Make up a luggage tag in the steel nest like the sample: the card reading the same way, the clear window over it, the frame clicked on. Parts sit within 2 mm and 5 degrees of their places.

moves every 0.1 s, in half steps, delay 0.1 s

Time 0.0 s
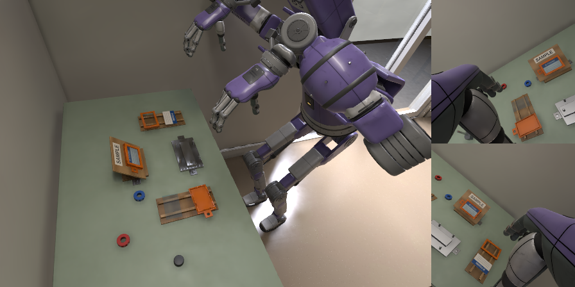C546 R500601445500600500411500454096t515488623i521606624m504606625r487607622e504579525 L521604371500600500589500546096t515512623i521394624m504394625r487393622e596585338

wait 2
Li501500500r500511501
Li502500500m501500500r500542494
Lm502500500r502564467
Li502500500r503553448
Lr503526454
Lr501504475
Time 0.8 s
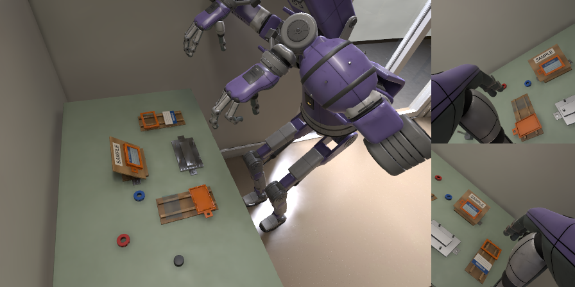C546 R500601445500600500411500454096t515488623i521606624m504606625r487607622e504579525 L521604371500600500589500546096t515512623i523394624m506394625r489456593e596585338

Lr500500491
hold
Lr500500498
Ri501500500r500489501
Ri502500500m501500500r500458494
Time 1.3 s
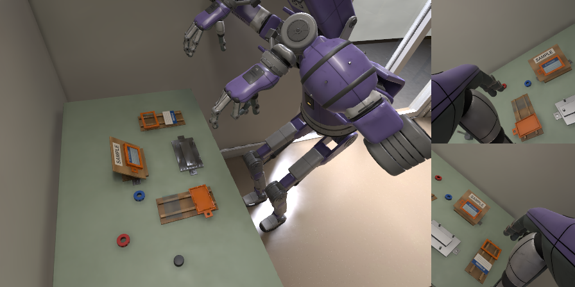C546 R500601445500600500411500454096t515488623i521606624m504606625r487607622e504579525 L521604371500600500589500546096t515512623i524395624m506394625r490460567e596585338

Rm502500500r502436467
Rm502500500r503447447
Ri501500500r502475456
Rr501495477
Rr500499493
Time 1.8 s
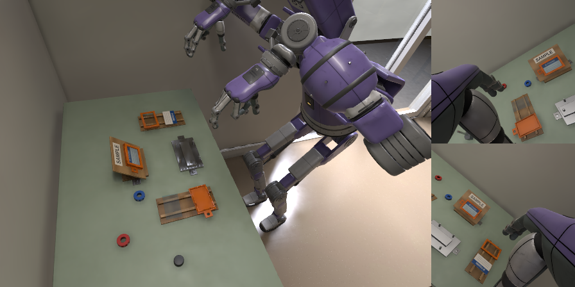C546 R500601445500600500411500454096t515488623i523605624m506606625r490540573e504579525 L521604371500600500589500546096t515512623i524395624m506394625r490460566e596585338

Ri500498501r500500494 Li500502501
R494510499500514500500t500506501i500491501m500494500r500501496 L498506497t500494501i500509501m500506500
R485524496500536500500t500511501i500486501m500488500 L496516491t500489501i500514501m500512500
R473542490500554500500t500511501i500488500m500488500 L491530484500502500500t500489501i500512500m500512500
R464556487500566500500t500512500i500490499m500488500 L487540478t500488500i500510499m500512500
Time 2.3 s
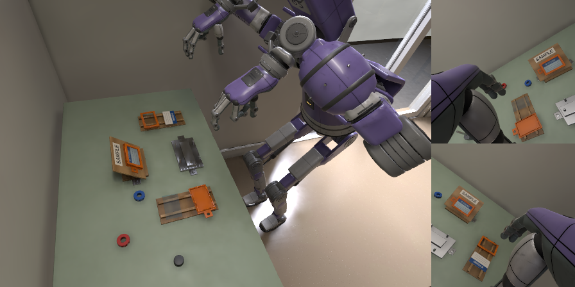C546 R498604444500600500405500468085t515496624i524594626m506598625r490540566e504578523 L520605370500600500589500546086t515504624i524406626m506402625r490460566e596585337

R458568486500574500500t500513500i500489500m500488500e481500440 L484546474t500489500i500504500m500511500
R455574485500580500500t500513500i500489500m500488500e488486432 L485548472500502500500t500494500i500505500m500505500
R454574484501584502500t500506500i500494500m500490500e493476429 L485548472t500495500m500505500
R454574484501588502500t500505500i500497500m500495500e497474421 L485550472t500488500i500508500m500504500r500500498
R452576485500592500500t500501500m501500500e500480414 L485552472500502500500t500498500i500501500m500502500r500500499
